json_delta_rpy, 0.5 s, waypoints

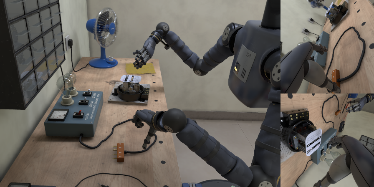R 515 -391 203, 83 -6 -55, -10 96 -25, 96, tips 15 -18 120, 21 112 121, 4 112 122, -13 113 118, -28 108 100. L 504 112 96, 41 -21 -89, -22 92 -32, 96, tips 15 12 123, 24 -105 124, 6 -106 125, -10 -40 67, -22 -39 60. Camera 553 884 646, -5 -89 -45, -100 4 3

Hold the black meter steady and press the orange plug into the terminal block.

{"right": {"position": {"x": 5.9, "y": 49.7, "z": -45.5}, "rotation": {"roll": 11.1, "pitch": 29.0, "yaw": -13.4}, "thumb": {"thumb_x": 0.0, "thumb_y": -0.3, "thumb_z": -0.4}, "index": {"index_x": 0.5, "index_y": 0.0, "index_z": 0.1}, "middle": {"middle_x": 0.4, "middle_y": 0.3, "middle_z": -0.1}, "ring": {"ring_x": -0.1, "ring_y": 0.2, "ring_z": 0.1}, "little": {"little_x": -0.1, "little_y": 2.5, "little_z": -2.2}}, "left": {"position": {"x": 45.6, "y": 6.2, "z": -36.6}, "rotation": {"roll": 21.1, "pitch": -14.5, "yaw": -9.7}, "thumb": {"thumb_x": 0.0, "thumb_y": -0.3, "thumb_z": 0.1}, "index": {"index_x": 0.1, "index_y": 0.0, "index_z": 0.0}, "middle": {"middle_x": -0.4, "middle_y": 0.0, "middle_z": 0.0}, "ring": {"ring_x": 0.0, "ring_y": 0.0, "ring_z": -0.2}, "little": {"little_x": 0.3, "little_y": 0.2, "little_z": 0.6}}}
